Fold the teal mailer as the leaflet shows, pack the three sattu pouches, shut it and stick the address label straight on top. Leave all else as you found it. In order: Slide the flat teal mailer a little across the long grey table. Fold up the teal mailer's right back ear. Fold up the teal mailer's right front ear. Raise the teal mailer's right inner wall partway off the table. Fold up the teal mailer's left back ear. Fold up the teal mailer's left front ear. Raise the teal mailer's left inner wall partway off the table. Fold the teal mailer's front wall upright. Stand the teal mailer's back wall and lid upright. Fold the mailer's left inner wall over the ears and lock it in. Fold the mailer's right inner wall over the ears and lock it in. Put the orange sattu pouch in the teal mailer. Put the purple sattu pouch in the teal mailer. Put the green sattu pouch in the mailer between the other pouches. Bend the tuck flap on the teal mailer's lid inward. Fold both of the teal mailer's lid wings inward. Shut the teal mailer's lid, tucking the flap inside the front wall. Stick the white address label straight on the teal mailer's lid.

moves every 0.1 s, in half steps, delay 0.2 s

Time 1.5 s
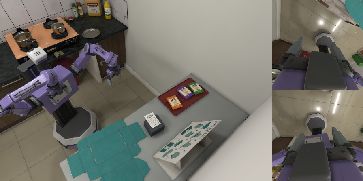C551 R367729424500600500443500418094e296706393 L453736472500600500443500418094e402710532

hold
R500496500 L500496500
R500490500e500490500 L500490500e500490500
R500478500e500478500 L500478500e500478500
R500466500e501464498 L500464500e501464503
R500454500e500454500 L500452500e500454500
R500442500e501446503 L500442500e497448496
R500436500e501444507 L500436500e497444494
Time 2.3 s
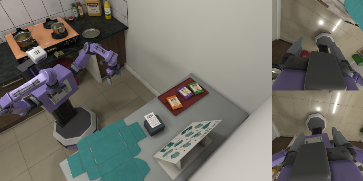C551 R367724424500600500443500418094e296701393 L453732472500600500443500418094e402704532

R500440500e500444504 L500440500e497446496
R499442502e502448501 L498442499e499446497
R499446502e501448498 L500446500e500448500
R500444500e501450498 L500446500e500446500
R500446500e501448498 L500446500e500446500
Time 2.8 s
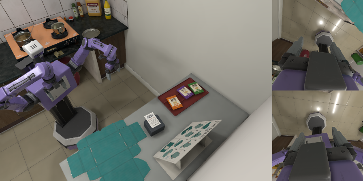C551 R367711424500600500443500418094e296689394 L453719472500600500443500418094e402693531

R498448499e497446501 L500448500e501446503
R498448499e497446501 L500448500e499446502
R500448500e497446501 L499448502e499446502
R500446500e501448498 L499446502e500446500
R500446500e501448498 L500446500e500448500
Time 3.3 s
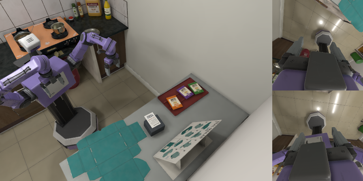C551 R367700424500600500443500418094e296677394 L453707472500600500443500418094e401681531

R500446500e500446500 L500446500e500448500
R500448500e499446502 L500448500e500448500
R500448500e499448502 L500448500e500448500
R500448500e499448502 L500448500e500448500
R500448500e500448500 L500448500e500448500
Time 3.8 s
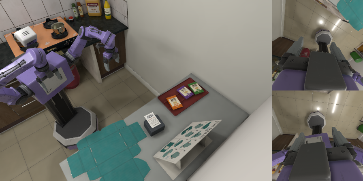C551 R367688424500600500443500418094e296665394 L453696472500600500443500418094e402669531

R500448500e500448500 L498448499e500448500
R500450500e500448500 L500450500e501448503
R500456500e498450495 L500456500e502448505
R500466500e499458493 L500466500e502456508
R500480500e499474493 L500480500e502470505
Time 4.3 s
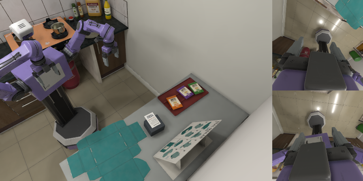C551 R367677424500600500443500418094e296654394 L453685472500600500443500418094e402658532

L500490500e501488503
hold
hold
hold
hold
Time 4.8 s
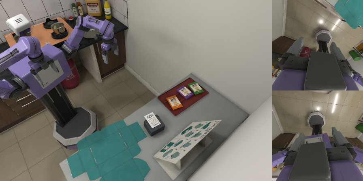C551 R367674424500600500443500418094e296651393 L453681472500600500443500418094e402654532

B500500502
B500500510
B500500523
L501500503 B500500537
R502498505 B500500550
L501500507 B500500560
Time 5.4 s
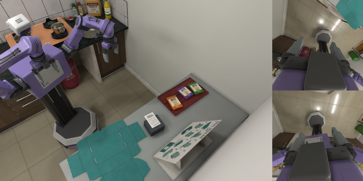C551 R369673426500600500446500416094e298651393 L453681476500600500446500416094e401654535

B500500569
B500500576
L499498502 B500500581
B500500584
B500500585
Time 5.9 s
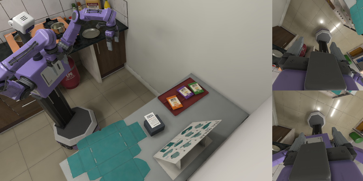C551 R382673442500600500466500406094e319651393 L453681510500600500466500406094e390654553

B500500583
B500500579
B500500573
B500500565
B500500554
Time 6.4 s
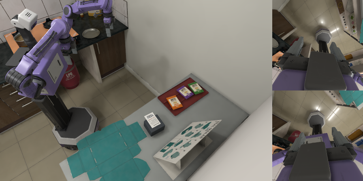C551 R394673465500600500494500400094e347651400 L442681550500600500494500400094e369654574

L499500497 B500500543
L500500496 B500500530
B500500517
R500500496 L503498495 B502500505
B510500500
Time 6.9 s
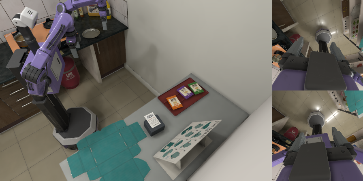C551 R397673479500600500510500400094e362651409 L431681571500600500510500401094e354654584

B521500499
B532500500
B543500500
L510506503 B552500500
B560500500
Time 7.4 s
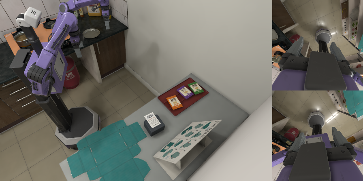C551 R407673480501600500510500401094e374651410 L442681572500600500510500401094e364654585

B566500500
B571500500
B574500501
B574500501
B573500501
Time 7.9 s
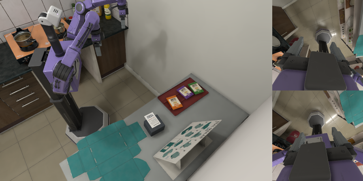C551 R440673483500600500510500401094e407651414 L475681575500600500511500401094e397654588

B569500500
B564500500
B558500500
B550500500
B540500500
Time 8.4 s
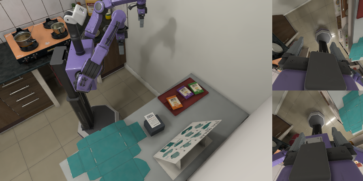C551 R472673487500600500510500401094e435651417 L506681579500600500511500401094e424654591

B529500500
B518500500
hold
B501500495
B499500486
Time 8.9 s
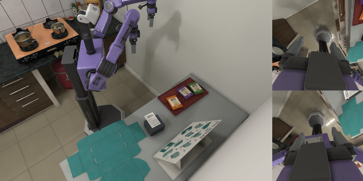C551 R488674489500600500510500401094e453651419 L522682581500600500511500401094e443654593

B500500475
B500500466
R505502496 L506502497 B500500457
L503500495 B500500449
B500500441
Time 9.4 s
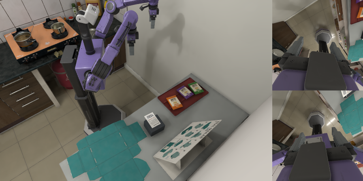C551 R486673483500600500503500400094e449651416 L527681572500600500504500400094e448654591

B500500434
B500500428
R501500498 L501500498 B500500423
B500500418
R499500497 L501500498 B500500414
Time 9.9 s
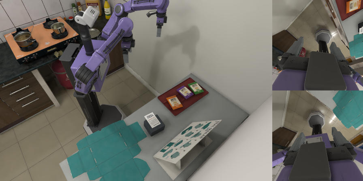C551 R478673461500600500479500402094e425651405 L540681538500600500479500402094e470654574

B500500412
B500500410
B500500410
B500500410
B500500412
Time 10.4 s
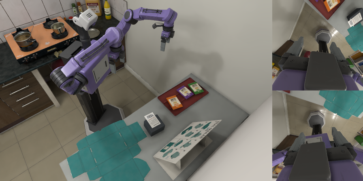C551 R463673439500600500451500413094e395651402 L544681493500600500451500413094e488654549

B500500414
B500500418
B500500422
B500500428
B500500434
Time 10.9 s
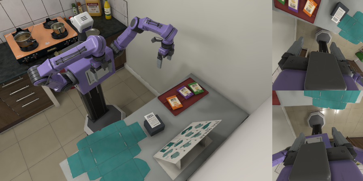C551 R442673423500600500428500431094e366651407 L536681452500600500428500431094e498654522

B500500442
L501500503 B500500449
B500500458
R502500501 B500500466
R504500502 L501500503 B500500476
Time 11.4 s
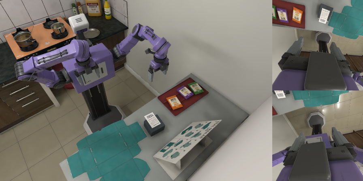C551 R425673416500600500416500446094e348651415 L523681426500600500416500446094e500654502

B500500485
L503500504
hold
hold
hold
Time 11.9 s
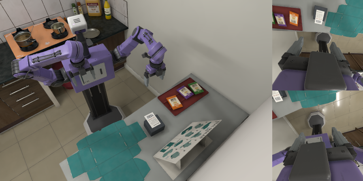C551 R422673415500600500413500451094e344651418 L520681420500600500413500450094e500654497

hold
hold
L499504497
L498514492503500499500
L492536482507502499500e509514482
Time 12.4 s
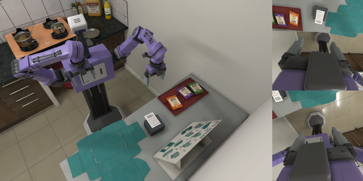C551 R422673415500600500413500450094e344651418 L520681421500600500413500450094e500654497

L481560467510504498500e516524470
L472588455513504498500e524536459
L463610446514506499500e527546449
L454630442514508499500e530558439
L442644439514510499500e533572434
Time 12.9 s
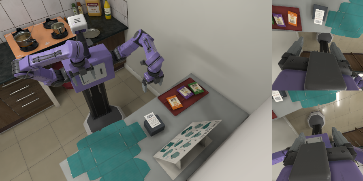C551 R422673415500600500413500450094e344651418 L516692415501600506412504452094e502658493

L428654439510510498500e535586435
L416658444506510501500e536598437
L407656448500510504500e535608444
L400648454494508508500e531616451
L397636459487506511500e527622458
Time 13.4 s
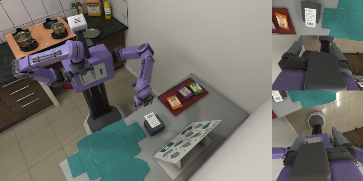C551 R422673415500600500413500450094e344651418 L500728401503599515409509460094e510678476

L397622463483502516500e523624469
L402604468481498519500e519624481
L411586471478492520500e512616486
Re501502503 L423568475478488520500e509612496
L437552478478486520500e505602503
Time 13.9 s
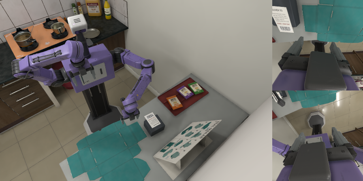C551 R422673415500600500413500450094e344651418 L478754394492600504408494460094e514704469

L450538480481486519500e502588505
L464528483484486517500e500572509
L475520487487488511500e498556508
L484512492491490509500e499538506
hold
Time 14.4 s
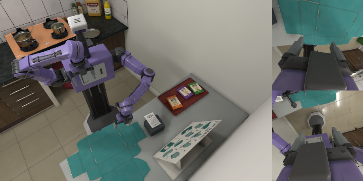C551 R422673415500600500413500450094e344651418 L467762389479597490415477453094e515722470

L496502498
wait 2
R501500498
R503504495498502499500
R507510483498506499500
R512518470496510495500
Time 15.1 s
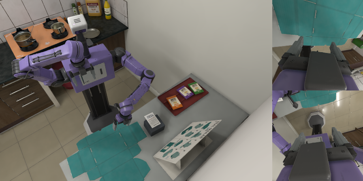C551 R422673415500600500413500450094e344651418 L466763389478597487416474452094e515725470

R517528455494514494500
R525538441493518492500e504522466
R530548427491522491500e506528458
R535556417489526487500e508536452
R541566406488530484500e507542449
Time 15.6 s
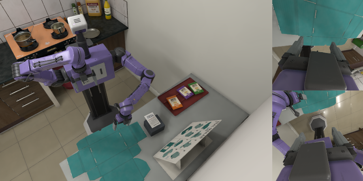C551 R426680405504600495408502460094e345654412 L466763389478597487416474452094e515725470

R546578397488534480500
R550588393490538476500
R554600390490542472500
R555610389492544468500e502574442
R557620390494548465500e498584440
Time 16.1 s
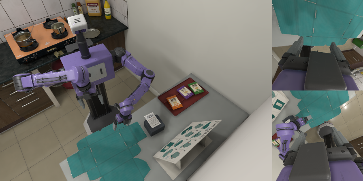C551 R435697383515598485402513485094e346665401 L466763389478597487416474452094e515725470

R556628394497548460500e494592443
R556636403499550454500e490598447
R554642416504550450500e486604454
R549648429510550447500
R544650444517548443500
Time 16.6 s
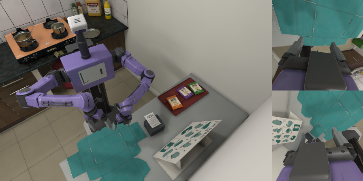C551 R447725360535590474411541519094e346684389 L466763389478597487416474452094e515725470

R540644460521546439500
R538616471521540432500
R544558473514530423500
R552478475499516416500e462560503
R556404484486500411500e468530505
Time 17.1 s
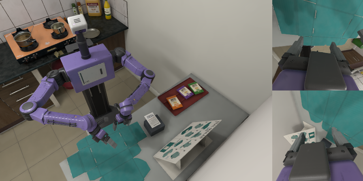C551 R457752351564570468449570550094e339707385 L466763389478597487416474452094e515725470

R554354506479482412500e469512506
R543340539478466418500e469510506
R526350566478450431500e472506506
R508378591476440447500e477504506
R494412601470432463500e479506505
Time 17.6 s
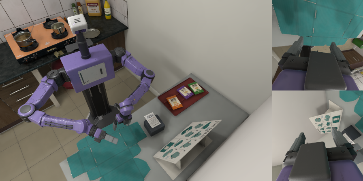C551 R467726353595516475494592538094e333711386 L466763389478597487416474452094e515725470

R481452608465430481500e485508503
R468494603459428501500e487508502
R456532592459432517500e490506502
R443564574459438530500e492506502 Le500498500
R433588553460446542500e492506502 Le500496500
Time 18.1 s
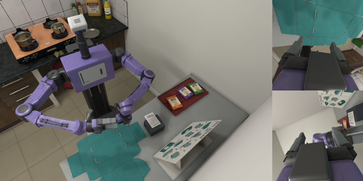C551 R464716373598502518495599514094e330712387 L466763389478597487416474452094e515725470

R425604530458454550500e494506503 Le500498500
R418612506458462557500e496504503
R411614484461472561500e495504502 Le498504499
R406608464462482563500e494504503
R403598448463488562500e497502501
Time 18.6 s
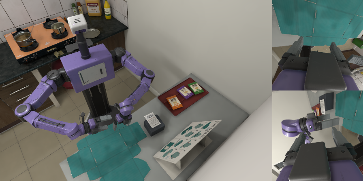C551 R447739381576547545460588475094e327714388 L466763389478597487416474452094e515725470

R403586439462494559500e496502503
R408574435464498555500e497500501
R414558432466504550500e500500500
R419546434471506546500e500500500
R428532439475506539500e500500500
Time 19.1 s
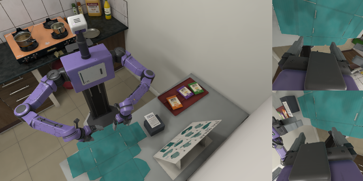C551 R428756371548581533432558455094e326714389 L466763389478597487416474452094e514725470

R440524447478506533500e500496500
R452516458481506526500e500498500
R464510470485506519500e500498500
R476506481e500502500
R490502490494502506500
